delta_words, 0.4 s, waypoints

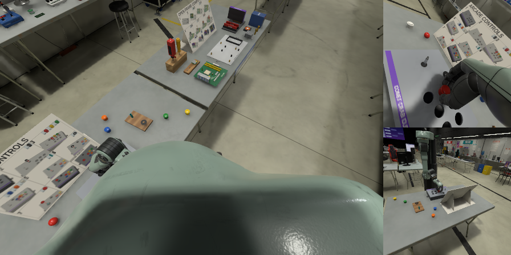R -398 733 145, 6 100 1, -100 6 -4, 26, tips 20 34 149, 31 78 150, 8 79 150, -13 52 67. Base. Camera 1616, 0 89 46, 100 0 0

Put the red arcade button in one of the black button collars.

R down 2 tipleft 1 close 15t501505499i499496499m500496499r500500500
